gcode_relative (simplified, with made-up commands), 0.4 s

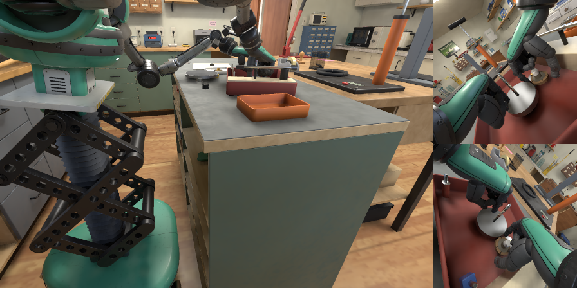R 578 76 887, 1 1 -100, 91 41 1, 35, tips 15 13 124, 15 81 126, 6 43 75, -9 40 66, -22 39 59. L 611 171 895, 36 -23 -91, -77 48 -42, 0, tips 21 -44 80, 17 -51 125, 6 -44 74, -10 -40 67, -22 -39 60. Base. Camera 233 -687 1057, 21 86 -47, 97 -24 1

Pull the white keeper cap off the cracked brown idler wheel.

T1 G91 G1 X0.0 Y0.0 Z0.0 A0.0 B0.0 C0.0 S23.6
T1 M100 (thumb) 0.1 4.0 0.0
T1 M100 (index) 0.1 -6.4 0.1
